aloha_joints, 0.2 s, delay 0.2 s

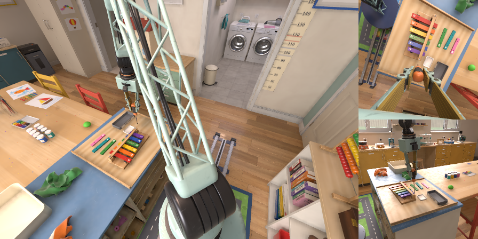R joints 36 36 112 8 27 33, 635 -412 1026, 10 0 -99, 96 25 10, 31. Torso joints 214. Camera 17 136 1648, 32 -65 -69, -90 -44 0
[0.626, 0.631, 1.962, 0.137, 0.468, 0.576, 0.18, 0.214]

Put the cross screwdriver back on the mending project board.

[0.725, 0.609, 2.068, 0.578, 0.313, 0.468, 0.00, 0.214]
